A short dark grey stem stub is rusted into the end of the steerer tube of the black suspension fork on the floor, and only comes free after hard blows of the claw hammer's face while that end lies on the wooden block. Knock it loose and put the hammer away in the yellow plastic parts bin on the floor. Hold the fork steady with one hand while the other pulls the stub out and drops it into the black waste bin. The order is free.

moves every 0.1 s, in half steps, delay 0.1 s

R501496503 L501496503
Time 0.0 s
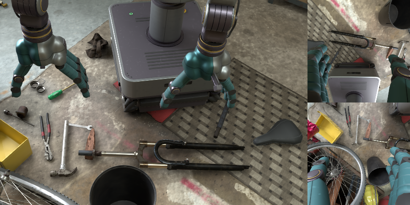C550 R427722449500600500598500519202t500381732i537616735m500616735r463616735e436529486 L555723446500600500402500480202t500620732i537383734m500383734r463383734e563535494

R502500501t500506500i500494500m500494500r500494500
R502508501t500511500i500489500m500489500r500489500
R502510501t500511500i500489500m500489500r500489500
Rt500509499i500489499m500489499r500489499
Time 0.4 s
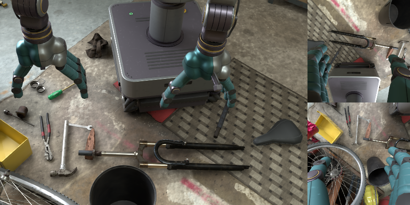C550 R427723449500600500598500519191t500389733i537608735m500608735r463608735e436530486 L555723446500600500402500480202t500620732i537383734m500383734r463383734e563535495

Rt500507499i500489499m500489499r500489499
Rt500506500i500489500m500489500r500489500
Rt500506500i500488500m500488500r500488500
Rt500508500i500487500m500487500r500487500
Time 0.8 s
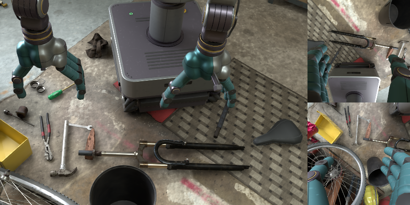C550 R427723449500600500598500519169t500397732i537594734m500594734r463594734e436531486 L555723446500600500402500480202t500620732i537383734m500383734r463383734e563535495

Rt500508500i500488500m500488500r500488500
R501494503t500509499i500488500m500488500r500488500
R501492503t500509499i500487500m500487500r500487500
Rt500510500i500488500m500488500r500488500
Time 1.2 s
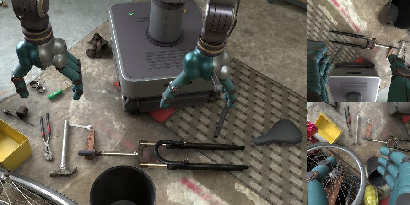C550 R427723449500600500598500519144t500407732i537579734m500579734r463579734e436531486 L555723446500600500402500480202t500620732i537383734m500383734r463383734e563535495

Rt500510500i500488500m500488500r500488500
Rt500511500i500488500m500488500r500488500
Rt500512500i500488500m500488500r500488500
Rt500512500i500488500m500488500r500488500
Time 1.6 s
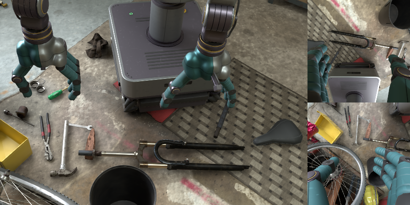C550 R427723449500600500598500519118t500418732i537564734m500564734r463564734e436531486 L555723446500600500402500480202t500620732i537383734m500383734r463383734e563535495

Rt500512500i500488500m500488500r500488500 L500498500
R502504501t500511500i500488500m500488500r500488500e501514498 L500504500e501516498
R502510501t500512500i500488500m500488500r500488500e501520498 L501510503e501522498
R501510503t500512500i500488500m500488500r500488500 L501510503e498520499
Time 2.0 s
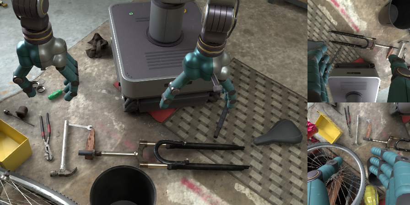C550 R427724449500600500598500520091t500431732i537550734m500550734r463550734e436531486 L555724446500600500402500480202t500620732i537383734m500383734r463383734e563536494

Rt500512500i500488500m500488500r500488500
Rt500512500i500488500m500488500r500488500
Rt500512500i500495500m500495500r500495500
Rt500512500i500495500m500495500r500495500
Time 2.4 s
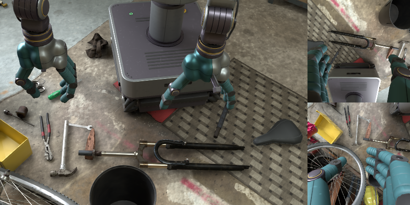C550 R427725449500600500598500519063t500445732i537536735m500536735r463536735e436533486 L555725446500600500402500480202t500620732i537383734m500383734r463383734e562537495

Rt500512500i500497500m500497500r500497500
Rt500512500
Rt500512500i500498500m500498500r500498500
R502500501498506499500t500503499i500497500m500497500r500497500
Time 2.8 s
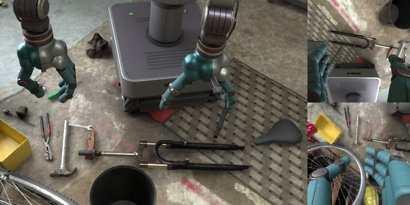C550 R427725449500600500598500519046t500458732i537533734m500533734r463533734e436533486 L555725446500600500402500480202t500620732i537383734m500383734r463383734e562537494

R506512502499514497500t500501500i500499500m500499500r500499500
R507526503497526497500t500501500
R509540504496536494500t500508498i500498499m500498499r500498499
R508548506495548491500t500501500i500501500m500501500r500501500
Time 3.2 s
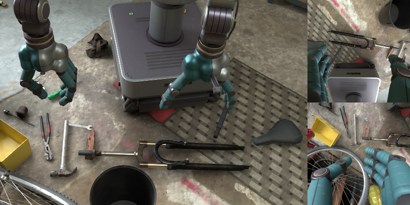C550 R428729449502600499600498507041t500462732i537531734m500531734r463531734e435536486 L555725446500600500402500480202t500620732i537383734m500383734r463383734e562537494

R510560508494558489500t500501500i500501500m500501500r500501500
R507570509492570488500t500502500i500499500m500499500r500499500
R506578511492580488500t500499500i500501500m500501500r500501500
R500584515494588489500t500502500i500499500m500499500r500499500
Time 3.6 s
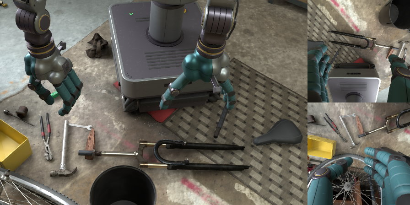C550 R430743450507600494593491464037t500465731i537531734m500531734r463531734e429547487 L555725446500600500402500480202t500620732i537383734m500383734r463383734e562537494

R496588520495594487500t500500501i500501501m500501501r500501501
R490592529495600485500
R480594537495604487500i500501500m500501500r500501500 L501496503
R477594545496608488500
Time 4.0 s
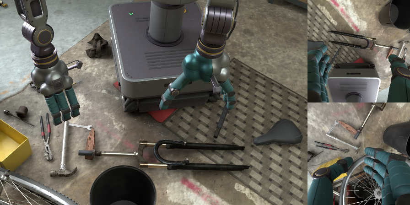C550 R429762454509599486548484414038t500465732i537532735m500532735r463532735e421565492 L555725446500600500402500480202t500620732i537383734m500383734r463383734e562537494

R475592557499610487500
R473590565500610489500
R472588575502608490500
R476584581504604491500e462596573
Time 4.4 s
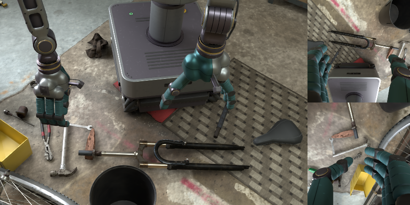C550 R423782465504598483472484405038t500465732i537532734m500532734r463532734e411585502 L555725446500600500402500480202t500620732i537383734m500383734r463383734e563537495

R476578585505598493500
R484568586505590493500
R489560586506582496500
R493550581505572498500
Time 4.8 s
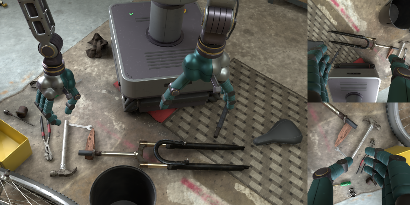C550 R418798482498599487417492445038t500465732i537532734m500532734r463532734e405602515 L555725446500600500402500480202t500620732i537383734m500383734r463383734e563537495

R498542568505560498500
R498532558504548500500
R502522544504536500500
R501512529503522499500
